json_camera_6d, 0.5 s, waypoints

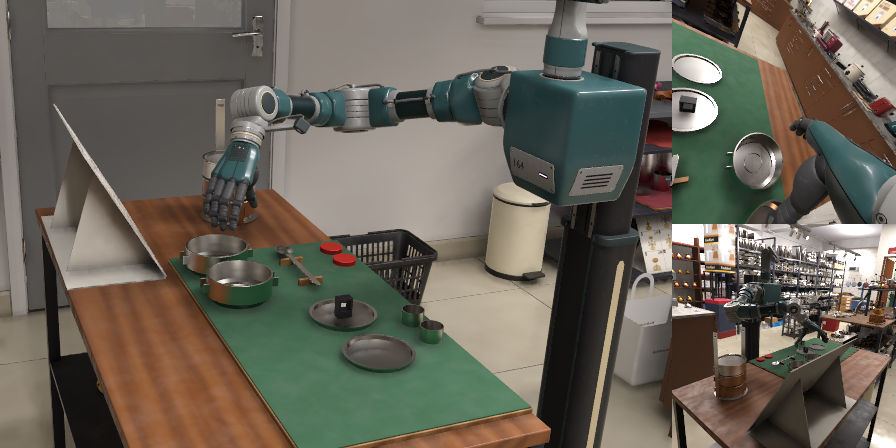R -177 -11 1698, -6 95 31, -21 29 -94, 96, tips 15 -29 113, 21 122 113, 4 123 114, -13 124 111, -29 119 90. Base. Camera 737, 5 -94 -34
{"arm": {"position": [-0.177, -0.011, 1.698], "rotation": [0.977, 0.120, -0.178, -0.206, 0.287, -0.935], "gripper": 0.096, "thumb": [0.015, -0.029, 0.113], "index": [0.021, 0.122, 0.113], "middle": [0.004, 0.123, 0.114], "ring": [-0.013, 0.124, 0.111], "little": [-0.029, 0.119, 0.090]}, "base": [0.000, 0.000, 0.000]}

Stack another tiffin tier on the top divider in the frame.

{"arm": {"position": [-0.172, 0.064, 1.678], "rotation": [0.994, 0.086, -0.067, -0.090, 0.295, -0.951], "gripper": 0.096, "thumb": [0.015, -0.029, 0.113], "index": [0.021, 0.122, 0.114], "middle": [0.004, 0.122, 0.115], "ring": [-0.013, 0.123, 0.111], "little": [-0.029, 0.119, 0.090]}, "base": [0.000, 0.000, 0.000]}
